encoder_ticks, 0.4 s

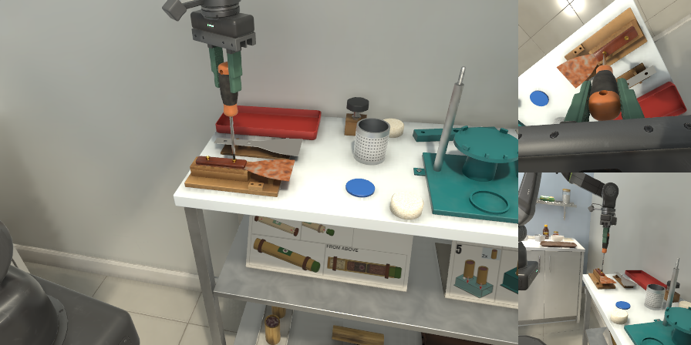R joints 6 28 81 0 70 -166, 534 -118 219, 0 0 -100, 34 94 0, 31. Torso joints 489. Base. Camera -61 -446 492, 74 34 -58, 39 -92 -5
2120,2370,2973,2049,2849,155,31,489,0,0,2048

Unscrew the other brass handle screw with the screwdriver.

2122,2365,2967,2048,2859,529,0,489,0,0,2048
